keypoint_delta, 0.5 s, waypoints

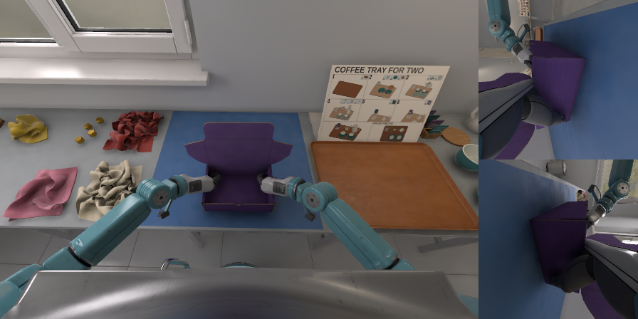R 108 619 331, 1 70 71, -100 -1 2, 3, tips 14 38 124, 19 56 125, 3 56 125. L -118 619 334, 1 72 69, -100 2 0, 10, tips 13 -44 125, 21 -70 125, 5 -67 124. Base. Head 0 56. Camera 1426, 0 83 56, 100 0 0

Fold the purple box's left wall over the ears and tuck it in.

R500508500496498502505498502t505532484i501481491m501488494 L502516497511495505491495505t503491497i500498500m500499500 B500500500
